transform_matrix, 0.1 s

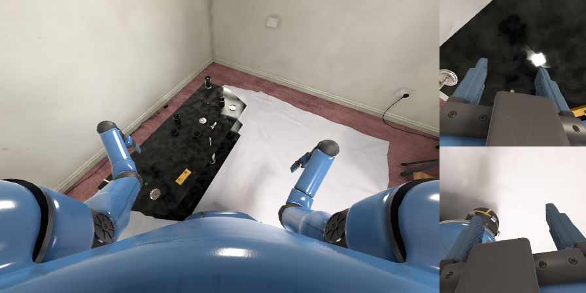R 409 -450 571, 0 0 -100, 0 -100 0, 94. L 526 523 557, 0 0 -100, 26 -96 0, 73. Base. Head 0 58. Camera 97 1 1318, 52 0 -85, 0 -100 0
right matrix: 1.000 0.000 0.001 0.409 0.000 -1.000 -0.001 -0.450 0.001 0.001 -1.000 0.571; gripper: 0.094
left matrix: 0.965 0.263 0.005 0.526 0.263 -0.965 0.002 0.523 0.005 0.000 -1.000 0.557; gripper: 0.073
base: 0.000 0.000 0.000
head: -0.001 1.021

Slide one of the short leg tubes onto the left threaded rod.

right matrix: 1.000 0.000 0.000 0.410 0.000 -1.000 0.000 -0.450 0.000 0.000 -1.000 0.570
left matrix: 0.965 0.262 0.003 0.527 0.262 -0.965 0.002 0.523 0.003 -0.001 -1.000 0.556
base: 0.014 -0.009 0.000
head: 0.001 1.021
